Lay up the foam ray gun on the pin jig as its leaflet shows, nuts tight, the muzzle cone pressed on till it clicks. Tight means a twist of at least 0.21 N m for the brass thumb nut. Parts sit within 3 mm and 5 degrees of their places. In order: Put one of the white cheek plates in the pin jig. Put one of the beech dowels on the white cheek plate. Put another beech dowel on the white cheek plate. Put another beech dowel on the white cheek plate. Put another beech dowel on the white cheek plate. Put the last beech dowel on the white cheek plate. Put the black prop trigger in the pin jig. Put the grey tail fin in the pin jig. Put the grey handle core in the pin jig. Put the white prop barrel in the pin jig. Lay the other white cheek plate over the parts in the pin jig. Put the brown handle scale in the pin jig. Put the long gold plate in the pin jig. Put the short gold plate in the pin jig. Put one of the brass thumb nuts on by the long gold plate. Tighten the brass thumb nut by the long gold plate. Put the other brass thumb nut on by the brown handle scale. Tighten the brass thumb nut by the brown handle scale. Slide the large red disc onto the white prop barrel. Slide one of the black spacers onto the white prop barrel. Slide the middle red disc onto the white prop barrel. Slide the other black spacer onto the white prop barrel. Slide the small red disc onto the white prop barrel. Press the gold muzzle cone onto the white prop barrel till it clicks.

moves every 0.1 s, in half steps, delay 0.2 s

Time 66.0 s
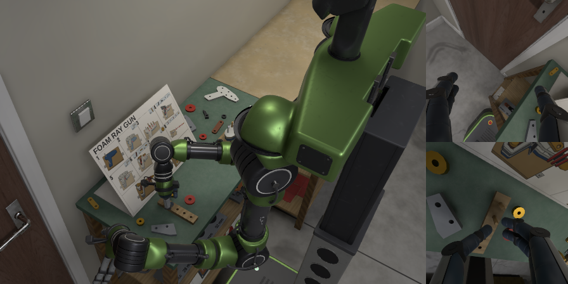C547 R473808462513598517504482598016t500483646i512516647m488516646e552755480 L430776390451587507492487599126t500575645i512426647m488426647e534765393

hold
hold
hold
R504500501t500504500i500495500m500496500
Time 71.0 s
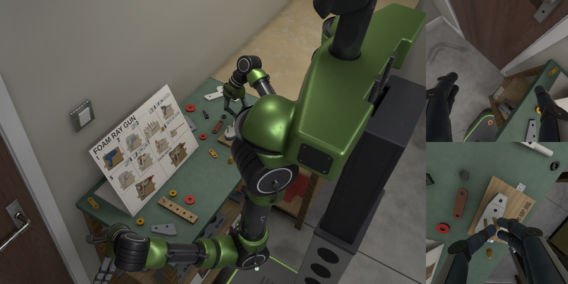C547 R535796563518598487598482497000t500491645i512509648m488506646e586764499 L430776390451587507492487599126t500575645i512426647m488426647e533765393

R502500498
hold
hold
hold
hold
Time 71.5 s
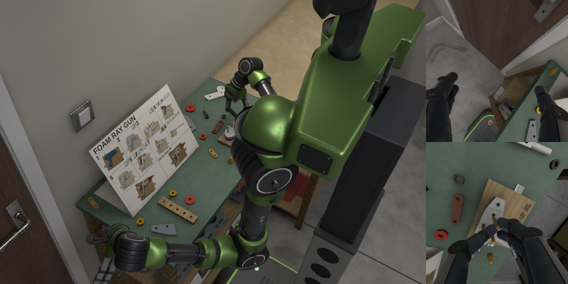C547 R536797563518598488598482496000t500491645i512509648m488506646e586764499 L430776390451587507492487599126t500575645i512426647m488426647e533765393

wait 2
R502510498501500496500
R502518498503500494500
R500522498
R500520498
R502520500
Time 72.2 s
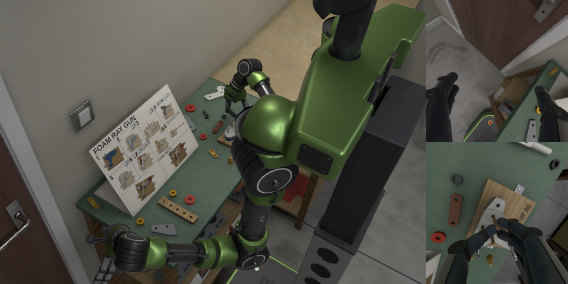C547 R536799563520597489598479496000t500491645i512509648m488506646e586764498 L430776390451587507492487599126t500575645i512426647m488426647e533765393

R502520500
hold
hold
hold
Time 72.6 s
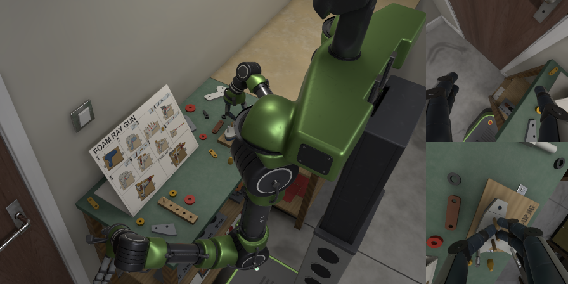C547 R536803563520597489598479496000t500491645i512509648m488506646e587764498 L430776390451587507492487599126t500575645i512426647m488426647e533765393

R502500498
Rt500503499i500494497
hold
Rt500501500i500497499
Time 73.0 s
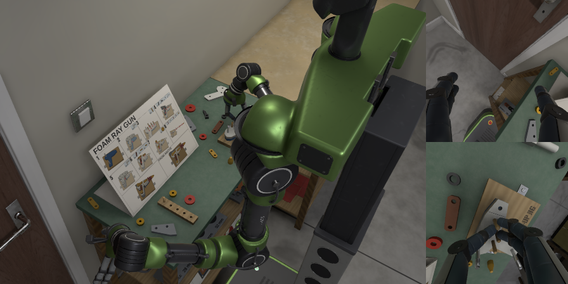C547 R536803563520597489598479496000t500491645i512508647m488506646e587764497 L430776390451587507492487599126t500575645i512426647m488426647e533765393

Rt500501500i500500501
Rt500499500i500502500m500502500
Rt500497500i500503500m500503500
Rt500495499i500504499m500505500
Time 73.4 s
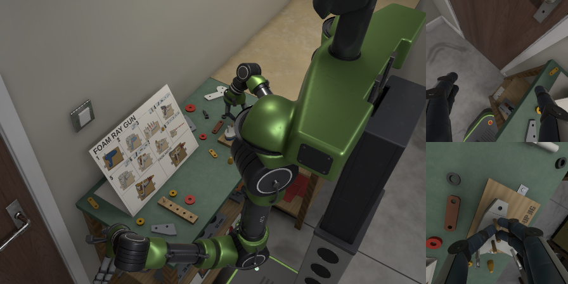C547 R536803563520597489598479496001t500491646i512510648m488507646e587764497 L430776390451587507492487599126t500575645i512426647m488426647e533765393

Rt500493500i500507500m500507501
Rt500495500i500505500
Ri500502499
Ri500500499m500502500
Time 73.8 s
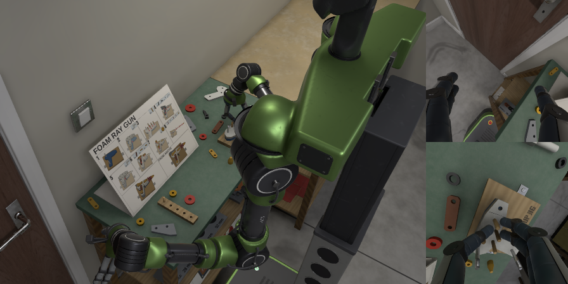C547 R536803563520597489598479496013t500484645i512516647m488513646e587764497 L430776390451587507492487599126t500575645i512426647m488426647e533765393

hold
R500494500
R500486500
R500478500
R502472498
R502474498
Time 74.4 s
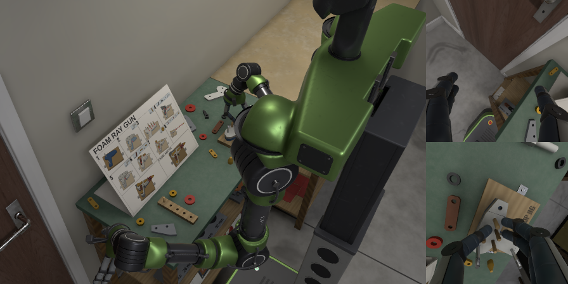C547 R536802563520597489598479496015t500483645i512516647m488515646e587764498 L430776390451587507492487599126t500575645i512426647m488426647e533765393

hold
hold
hold
R502498498
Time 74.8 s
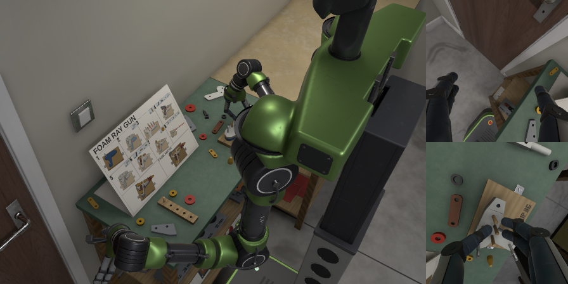C547 R536798563520597489598479496015t500483645i512516647m488515646e586764498 L430776390451587507492487599126t500575645i512426647m488426647e533765393

hold
R501496496500498498500m500501500
R492480486500492500500
R480462472500482500500
R457456442500470500500
R436460412498462500500
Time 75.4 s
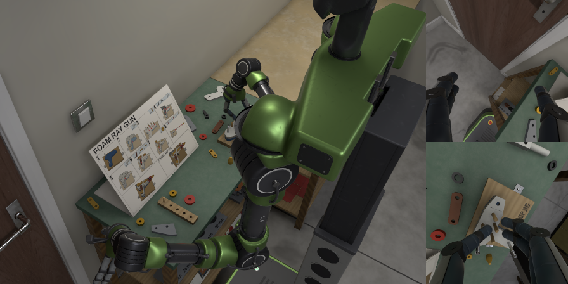C547 R534795561521597490598479500015t500483645i512516647m488516646e586764499 L430776391451587507492487599126t500575645i512426647m488426647e533765393

R422472389498456500500
R417480380498454502500
R419488380498452502500
R423496383498452502500
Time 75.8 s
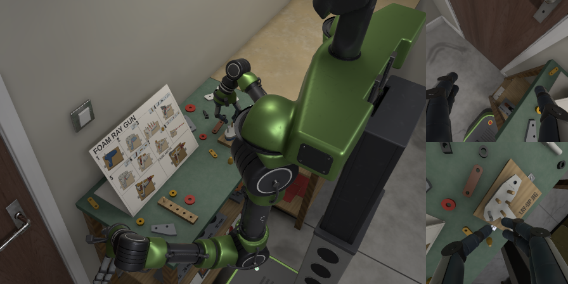C547 R522790545523597495595479524015t500483645i512516647m488516646e584764496 L430776390451587507492487599126t500575645i512426647m488426647e534765393

R428502390496450501500
R431506395496450501500
R434510399496452501500
R438512402498452502500
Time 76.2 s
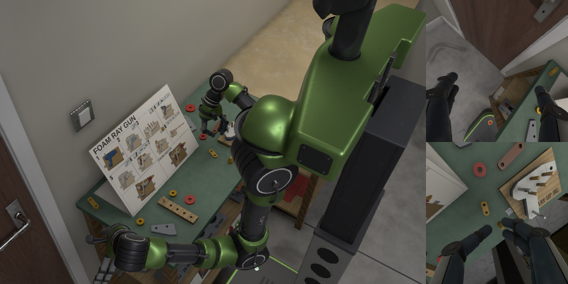C547 R509790526524597501584479550016t500483645i512516647m488516646e580764494 L430776390451587507492487599126t500575645i512426647m488426647e534765393

R440516404498452502500
R440518404498452502500
R436520402498452502500
R434522399498450502500
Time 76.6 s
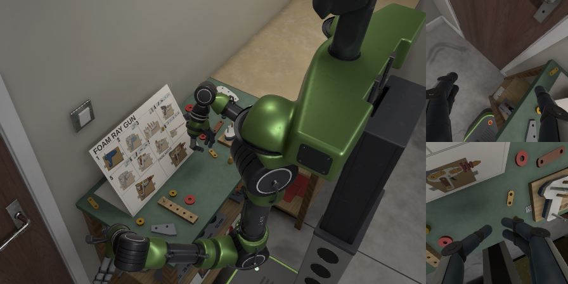C547 R498793510522597507566479572016t500483645i512516647m488516646e575763492 L430776390451587507492487599126t500575645i512426647m488426647e534765393

R431524397496450501500
R427526394496452501500
R422528389498452502500
R418528386498454502500
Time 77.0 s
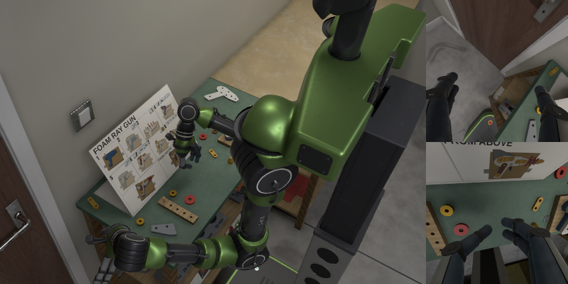C547 R486797492520597512542480589016t500483645i512516647m488516646e566761489 L430776390451587507492487599126t500575645i512426647m488426647e534765393

R423526393498458502500
R431524405498462502500
R444524423497466504500
R457522442497470504500
